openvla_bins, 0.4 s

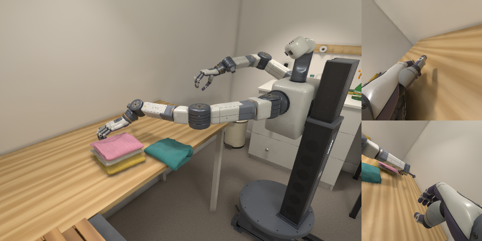R 118 -200 1208, -46 85 24, -83 -32 -45, 27, tips 15 26 124, 21 67 125, 4 68 126, -12 68 122, -27 70 109. L -356 102 1023, -27 92 28, 85 10 51, 0, tips 65 -96 79, 23 -81 105, 5 -84 111, -13 -78 106, -32 -68 91. Base. Camera 1315, 1 -91 -42

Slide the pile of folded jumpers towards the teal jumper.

128 128 128 128 128 128 70 128 128 128 128 128 128 128 128 128 128 128 128 128 128 128 130 129 125 128 128 128 0 128 128 128 128 128 128 128 128 128 128 128 128 128 128 128 128 128 128
